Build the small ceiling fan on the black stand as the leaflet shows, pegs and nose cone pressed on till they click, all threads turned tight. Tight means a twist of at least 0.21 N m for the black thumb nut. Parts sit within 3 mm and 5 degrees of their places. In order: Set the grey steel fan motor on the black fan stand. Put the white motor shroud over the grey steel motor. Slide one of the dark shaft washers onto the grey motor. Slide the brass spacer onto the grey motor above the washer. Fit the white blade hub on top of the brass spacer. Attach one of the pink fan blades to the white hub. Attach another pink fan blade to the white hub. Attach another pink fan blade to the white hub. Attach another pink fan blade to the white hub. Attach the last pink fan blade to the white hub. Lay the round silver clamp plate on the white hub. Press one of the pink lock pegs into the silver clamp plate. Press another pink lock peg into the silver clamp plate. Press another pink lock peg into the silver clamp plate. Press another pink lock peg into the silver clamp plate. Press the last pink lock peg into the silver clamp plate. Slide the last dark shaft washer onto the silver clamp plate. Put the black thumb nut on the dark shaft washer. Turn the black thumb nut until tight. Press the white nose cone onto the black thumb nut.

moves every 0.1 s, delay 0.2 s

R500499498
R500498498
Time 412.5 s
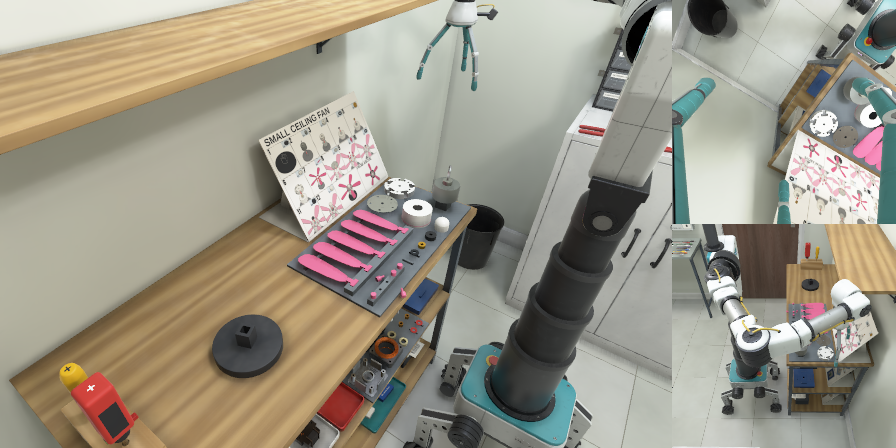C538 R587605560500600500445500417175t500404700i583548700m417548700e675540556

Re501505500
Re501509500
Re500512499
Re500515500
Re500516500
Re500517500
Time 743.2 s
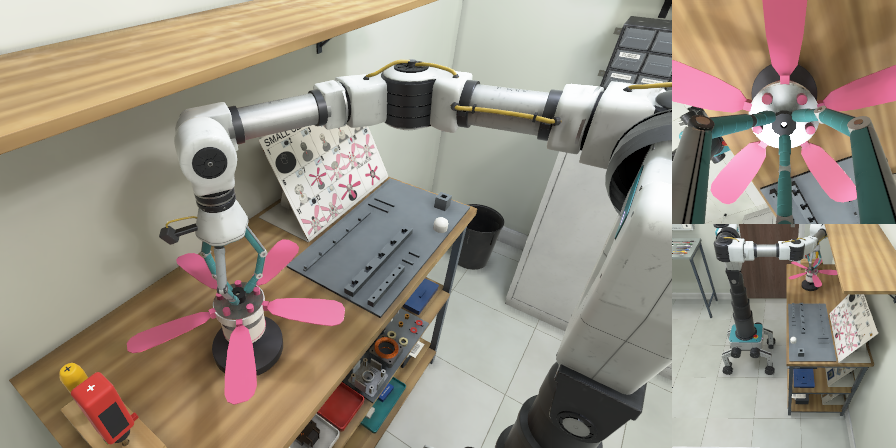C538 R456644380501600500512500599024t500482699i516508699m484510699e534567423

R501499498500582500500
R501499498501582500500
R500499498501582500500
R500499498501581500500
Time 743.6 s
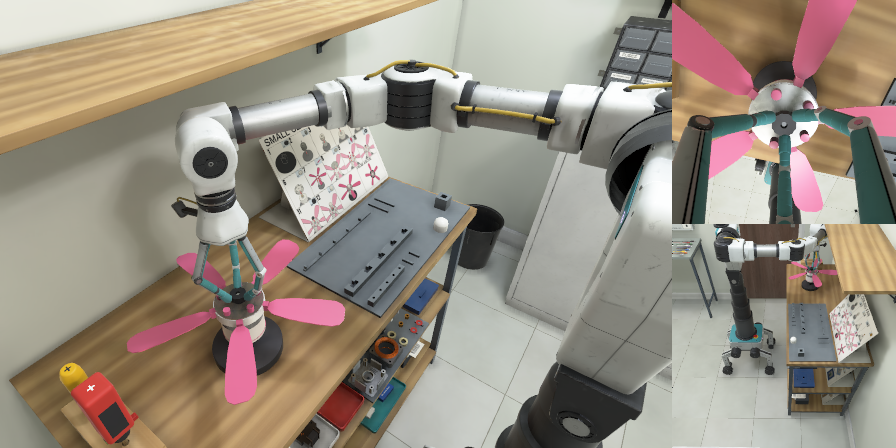C538 R456644380501600500590500543024t500482699i516508699m484510699e534567423

R500499498500581500500
R501499498500581500500i482495494m513488494e499505499
R501499498500582500500
R501499498501582499500
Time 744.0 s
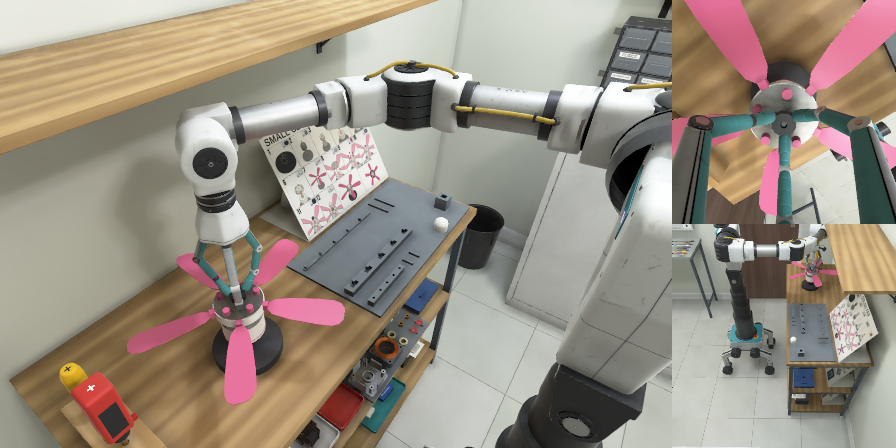C538 R456644380500600500591500458024t500482699i516508699m484510699e534568423

R500499498501582499500i484494495m515490495
R500499498501582500500
R500499498501582500500
R500499499500582500500
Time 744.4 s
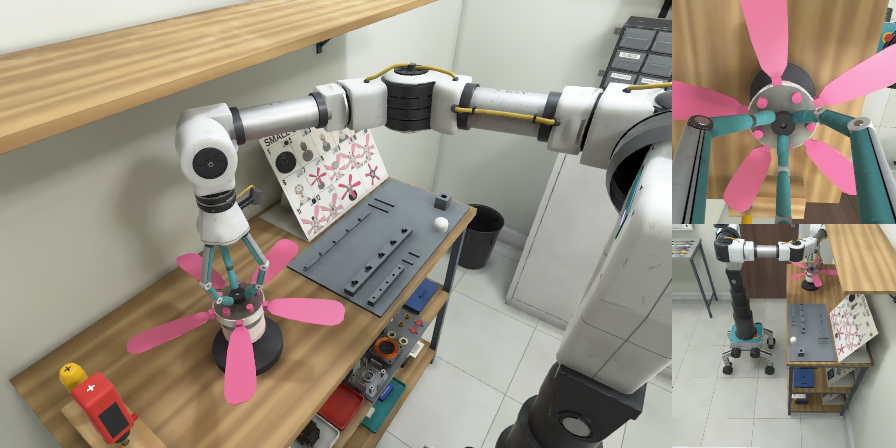C538 R456644380501600500535500406024t500481699i515509699m483509699e534568422

R500499499500578500500
R500499499500563500500
R500499499501545500500
R500499499501526500500m516491494
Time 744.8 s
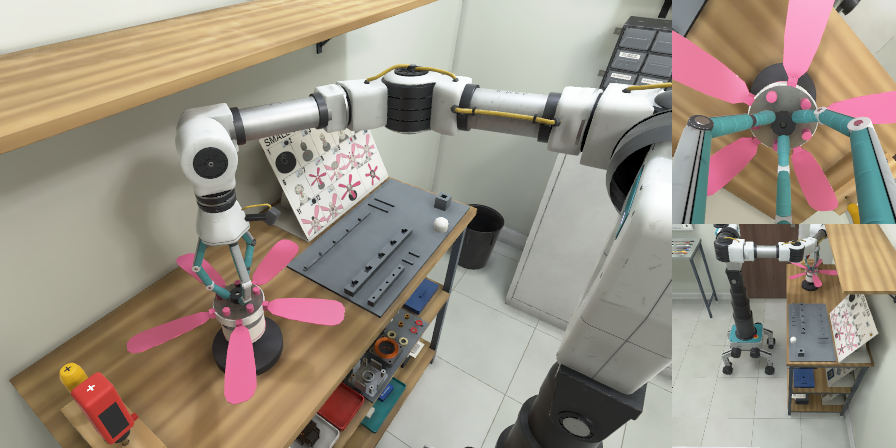C538 R456644380501600500451500413024t500481699i515509699m483509700e534569423

hold
hold
hold
hold
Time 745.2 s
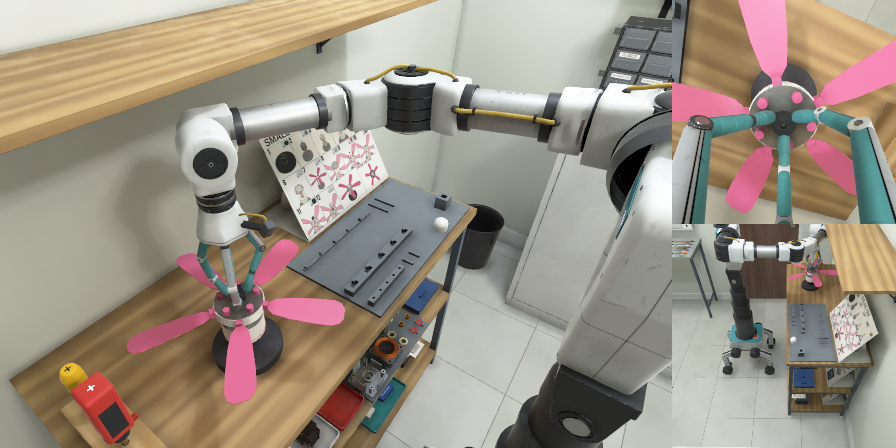C538 R456644380501600500427500432024t500482699i516509699m484510699e534569422

hold
R500499499500498500500t500505498i492497497m508495497
R500499499500496500500t500501500i500500501m500500501
R500498499500490500500t500499500i501501500m499500500
R500497498500482500500t500498500i501501500m499501500
R500497498500463500500i501501499m498501499
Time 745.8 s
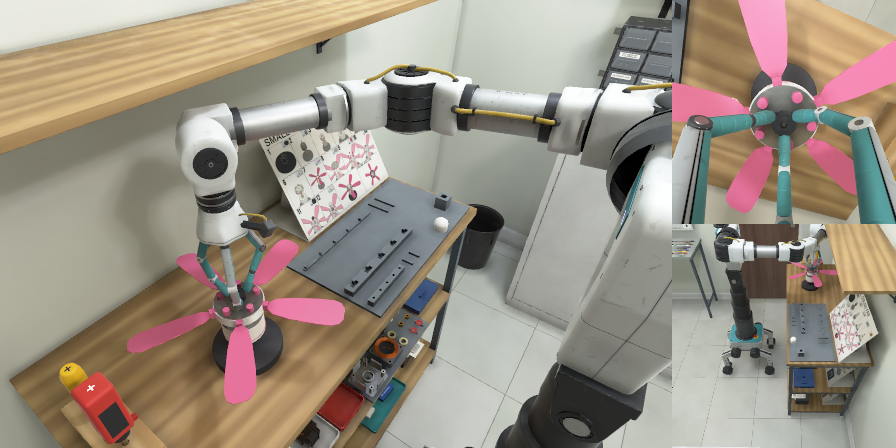C538 R456644380501600500428500431025t500481699i517509700m483510700e534569422

R501497498500444500500t500498500
R501497498499429500500
R501498499499422500500i502501500
R500499499499420500500m499500500
